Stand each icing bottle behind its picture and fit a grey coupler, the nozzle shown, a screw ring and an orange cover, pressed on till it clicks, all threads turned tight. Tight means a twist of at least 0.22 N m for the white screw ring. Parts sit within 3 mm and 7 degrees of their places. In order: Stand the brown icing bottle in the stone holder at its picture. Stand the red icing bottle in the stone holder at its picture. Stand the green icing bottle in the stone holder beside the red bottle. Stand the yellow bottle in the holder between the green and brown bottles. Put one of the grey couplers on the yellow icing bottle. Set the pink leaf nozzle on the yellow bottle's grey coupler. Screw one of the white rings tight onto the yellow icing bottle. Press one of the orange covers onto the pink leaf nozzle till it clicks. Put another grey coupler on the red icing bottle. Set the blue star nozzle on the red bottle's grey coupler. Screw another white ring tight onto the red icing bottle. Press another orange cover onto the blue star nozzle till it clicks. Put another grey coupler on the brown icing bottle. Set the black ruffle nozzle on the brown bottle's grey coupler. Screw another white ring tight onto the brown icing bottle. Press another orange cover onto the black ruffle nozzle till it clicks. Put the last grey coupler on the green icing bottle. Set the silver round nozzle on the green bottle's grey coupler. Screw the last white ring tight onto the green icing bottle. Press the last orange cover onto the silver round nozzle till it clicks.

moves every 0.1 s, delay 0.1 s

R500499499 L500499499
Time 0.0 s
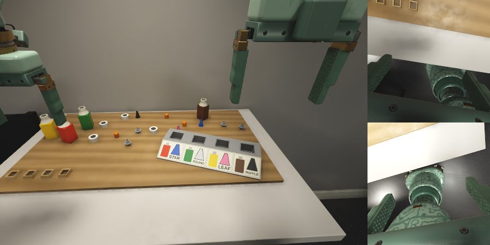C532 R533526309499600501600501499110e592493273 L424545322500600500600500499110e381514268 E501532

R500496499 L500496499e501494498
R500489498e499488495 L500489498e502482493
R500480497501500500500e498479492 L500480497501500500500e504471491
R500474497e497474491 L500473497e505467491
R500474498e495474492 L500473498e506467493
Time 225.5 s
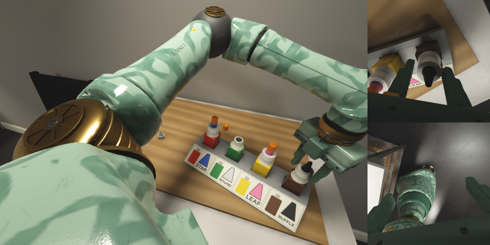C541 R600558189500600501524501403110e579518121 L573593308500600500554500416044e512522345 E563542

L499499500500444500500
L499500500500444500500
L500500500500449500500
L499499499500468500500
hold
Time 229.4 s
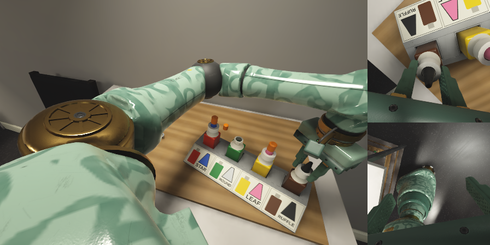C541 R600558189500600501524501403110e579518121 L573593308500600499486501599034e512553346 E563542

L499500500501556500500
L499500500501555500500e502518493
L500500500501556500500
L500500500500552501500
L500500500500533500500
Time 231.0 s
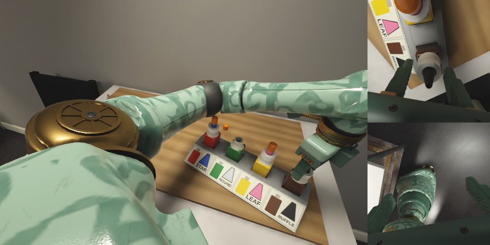C541 R600558189500600501524501403110e579518121 L573594308500600500589500546049e513562343 E563542

L499477501500499500500
L496467508500491500500
L491464517500482500500
L485472530500472500500e477465520
L479484539499465500500
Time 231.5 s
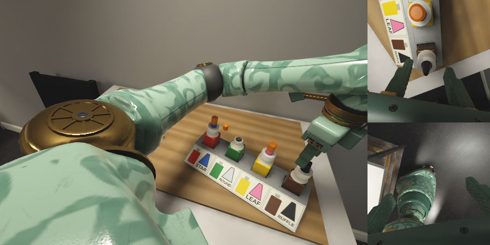C541 R600558189500600501524501403110e579518121 L571580314500600501579500562049e509547349 E563542

L477494544499461500500
L477501545500461500500
L478505545501461500500
L478509544501462500500
L478512543500461500500
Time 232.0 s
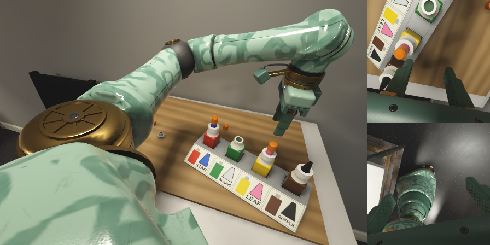C541 R600558189500600501524501403110e579518121 L559579337500600500518500598049e489542357 E563542

L478515542500461500500
L479518541501462500500
L479521541501462500500
L480525539500461500500
L482529536500461500500
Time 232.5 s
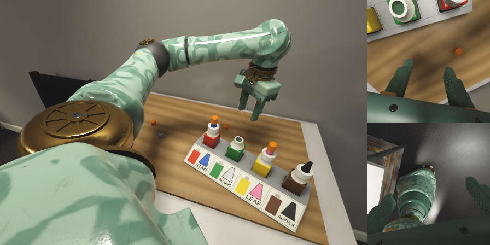C541 R600558189500600501524501403110e579518121 L548589360500600500447500585049e475544360 E563542

L484534531501462500500
L487537525501463500500
L492533516501469500500
L496525508501477500500
L498514502501488500500
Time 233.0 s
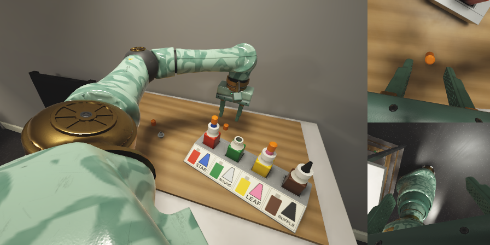C541 R600558189500600501524501403110e579518121 L541607374500600499406500535049e470549359 E563542

hold
hold
L500499500500500499500
hold
L500499500500500500500
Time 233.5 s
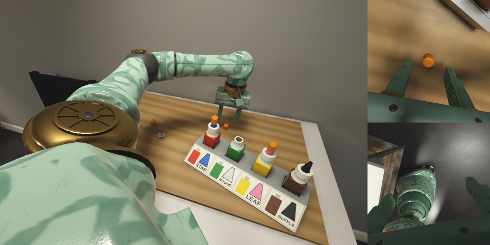C541 R600558189500600501524501403110e579518121 L541609374500600500404500528049e470549359 E563542

L500499499
hold
L500502500500500500486
L500512500
L500522499
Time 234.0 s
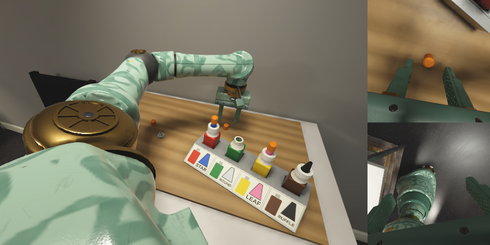C541 R600558189500600501524501403110e579518121 L541610374500600500404500528035e470550359 E563542

L500522499
L500515500
L500507500
L499502499
hold
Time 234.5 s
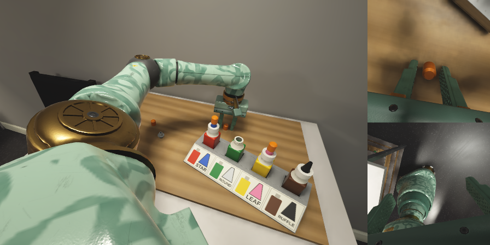C541 R600558189500600501524501403110e579518121 L541618374500600500404500528035e471553359 E563542

hold
L500499500500500500465
hold
hold
hold
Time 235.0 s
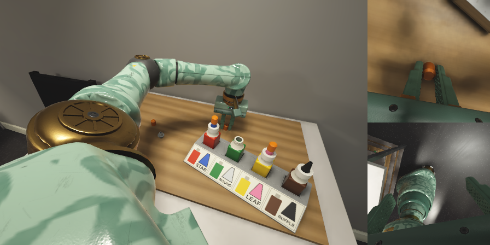C541 R600558189500600501524501403110e579518121 L541618374500600500404500528019e471553359 E563542

hold
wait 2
L500488499
L501475496500499500500
L505464489500495500500
L510458480500490500500
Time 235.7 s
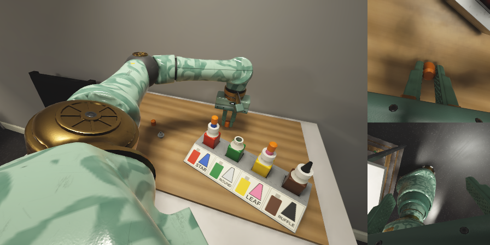C541 R600558189500600501524501403110e579518121 L542609372500600500403500525019e471550359 E563542

L514458472500483500500
L516462466500479500500
L518467462500478501500
L520470460499477501500
L521474458499477500500
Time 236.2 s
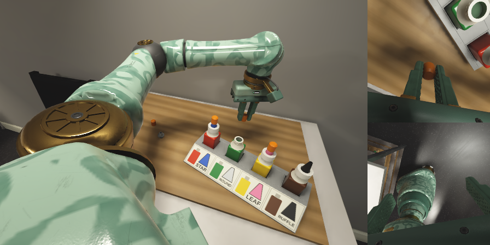C541 R600558189500600501524501403110e579518121 L551590353500600500401500489019e479542359 E563542

L521476456500477499500
L522478455500477500500
L522481455500477500500
L522484454500477500500
L523486453499476499500
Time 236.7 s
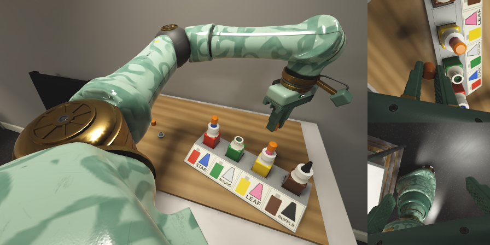C541 R600558189500600501524501403110e579518121 L563579329500600501414500449019e496532355 E563542

L523491452499476499500
L522497454500478500500
L517506466500482500500
L510512478499486499500
L504509490499492499500
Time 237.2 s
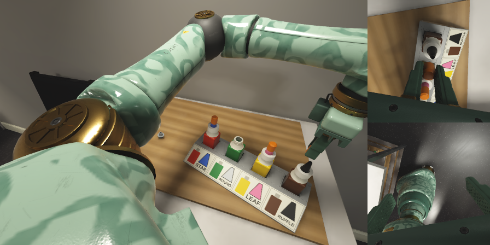C541 R600558189500600501524501403110e579518121 L573579309499600500439500421019e511527347 E563542

hold
hold
L499500500
L500501500
L500505500
L500508500
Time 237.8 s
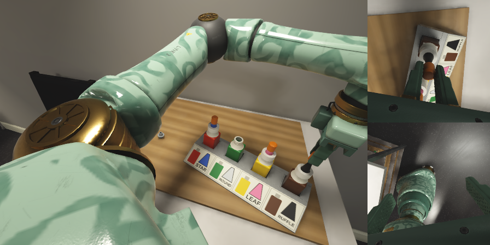C541 R600558189500600501524501403110e579518121 L573580308500600500440500420019e512528347 E563542

L500511500
L500512500
L500512500
L499510500
L499508500
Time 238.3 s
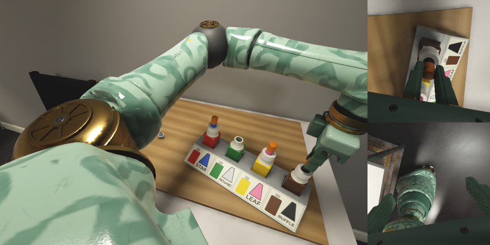C541 R600558189500600501524501403110e579518121 L574586308500600500440500420019e512531347 E563542

L499511500
L499513501
L499513501
hold
hold
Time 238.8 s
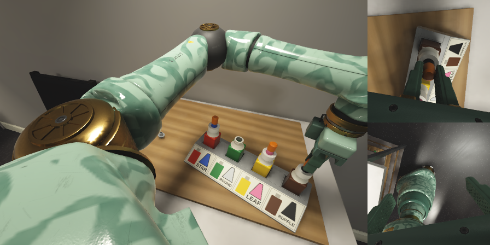C541 R600558189500600501524501403110e579518122 L574587308501600500440500420019e512532348 E563542

L499506500
L499501500
L499497500
L499494500
hold
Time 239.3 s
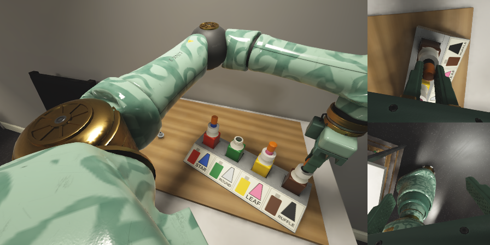C541 R600558189500600501524501403110e579518121 L573586308500600500440500420019e512531347 E563542

hold
hold
hold
L500502500
L500504500
L499503500
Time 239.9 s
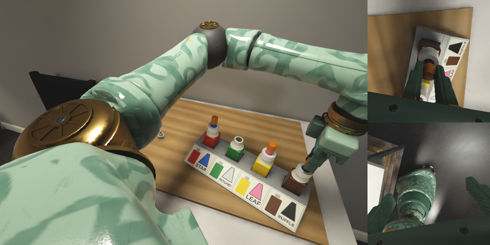C541 R600558189500600501524501403110e579518121 L574587308500600500440500420019e512532347 E563542

L499501500
hold
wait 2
L500500500500500500515
hold
hold
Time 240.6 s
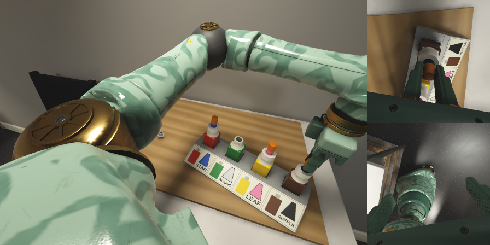C541 R600558189500600501524501403110e579518121 L574587308500600500440500420033e512532347 E563542

hold
L499499500
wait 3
L499487500
L495476502500499500500
L480474511500495500500
L464479520500490500500
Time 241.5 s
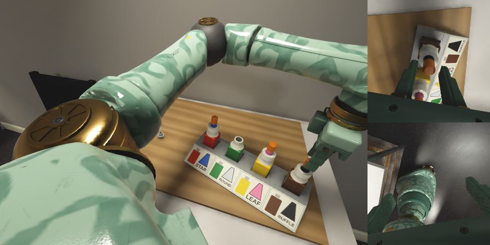C541 R600558189500600501524501403110e579518121 L572581309500600500441500419034e508527349 E563542

L455485525500484500500
L452491527500479500500
L452496527500478501500
L452499527500478501500
L451501527500477501500
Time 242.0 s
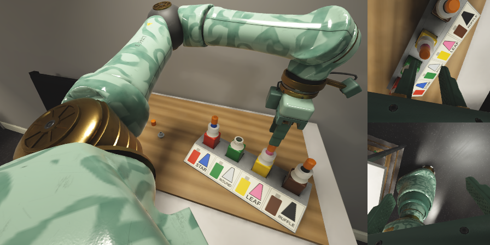C541 R600558189500600501524501403110e579518121 L548575323501600500471500404034e481524358 E563542

L451503527500477501500
L451504526500478501500
L451506526500478501500
L452508527500477500500
L452510527500477501500
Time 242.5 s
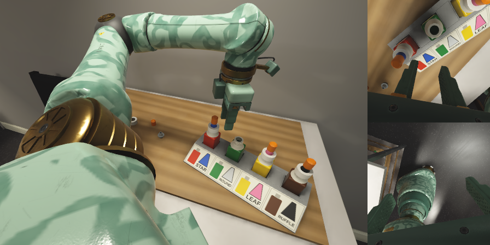C541 R600558189500600501524501403110e579518121 L522577337501600500512500401034e450534357 E563542

L453512527500478501500
L454515526500478501500
L454518526501477501500
L454520525501477501500
L456524524500478501500e464521471
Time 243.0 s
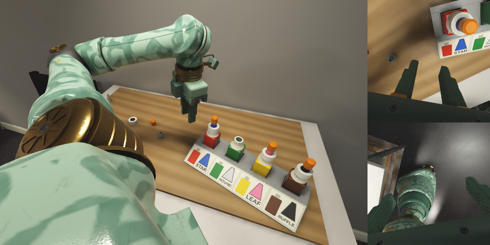C541 R600558189500600501524501403110e579518121 L498585352501600500551500414034e425546345 E563542

L459529523500478501500e469523471
L465536520500477501500e477524474
L471540516501478501500
L481537511501482500500
L490530505501487500500
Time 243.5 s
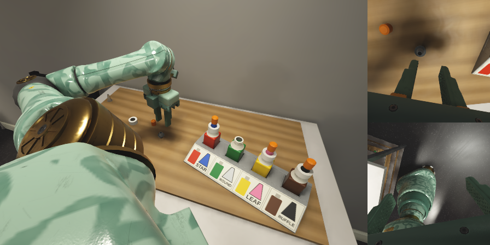C541 R600558189500600501524501403110e579518121 L479603362500600500581500441034e413557332 E563542

L496517501500492500500e499509495
L499505500e500505498
hold
hold
hold
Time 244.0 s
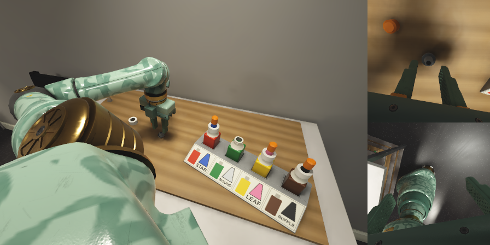C541 R600558189500600501524501403110e579518121 L478609363500600500586500449034e413559331 E563542

L500500500
L500504500
L500511501
L500515501
L500515501
L500510500e501507498
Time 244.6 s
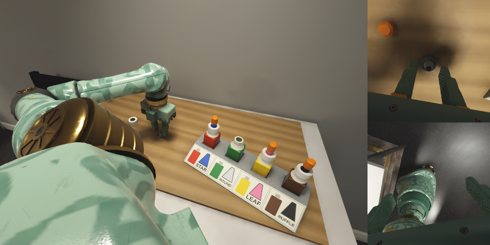C541 R600558189500600501524501403110e579518121 L478615363500600500586500449034e413561331 E563542

L500504500
hold
hold
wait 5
L500500500500500500476
hold
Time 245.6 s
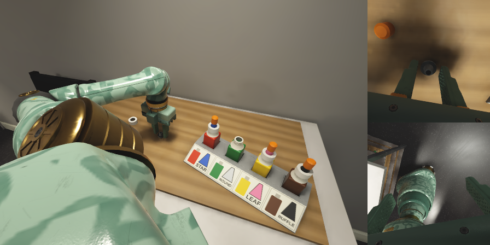C541 R600558189500600501524501403110e579518121 L478616364500600500586500449029e414562330 E563542

hold
L500499500
hold
hold
L500500500
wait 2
L500489500
L501477499
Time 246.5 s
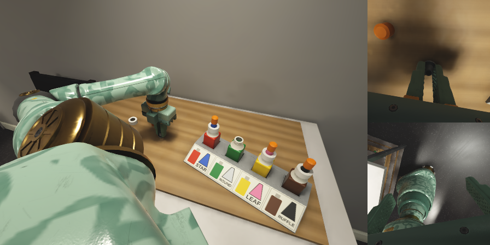C541 R600558189500600501524501403110e579518121 L478614364500600500586500449014e413561331 E563542

L506465497501501500500e502485508
L511457495e507482513
L518455492500502501500e510479518
L524458489499503501500e517476523
L529462487499503500500e521477524
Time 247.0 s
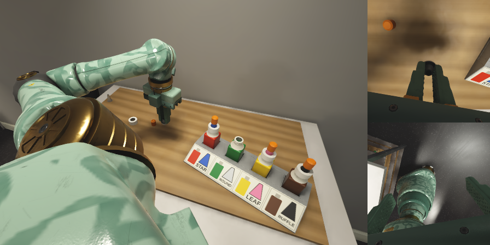C541 R600558189500600501524501403110e579518121 L486593360500600501585500447014e418551338 E563542

L533466485500503500500e526479525
L537469483500503500500e532479527
L539473482500503500500e536481525
L541478481500503500500
L542482481500503499500
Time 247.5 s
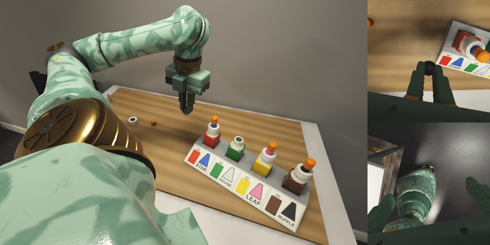C541 R600558189500600501524501403110e579518121 L506577351499600501582501442014e435540352 E563542

L544486480499503499500
L544490480499503499500
L545497479500503500500
L544505479500503500500
L540516481500503499500
